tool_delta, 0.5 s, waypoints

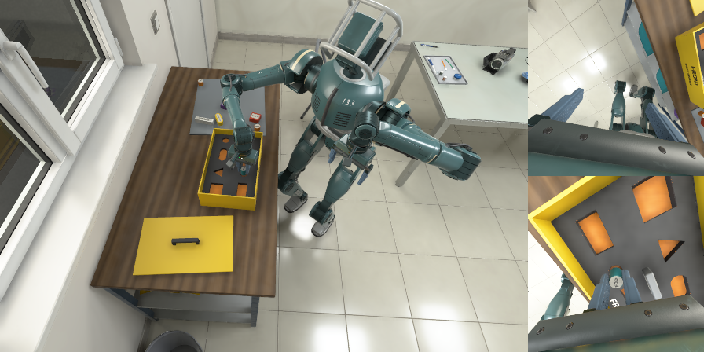R -44 1002 733, 0 100 0, -95 0 30, 23. L 306 784 582, 0 100 0, -71 0 71, 110. Base. Camera 1107, 3 82 57, 100 -4 0

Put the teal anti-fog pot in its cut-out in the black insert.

R500500517500500500495 L500500500 B500500500
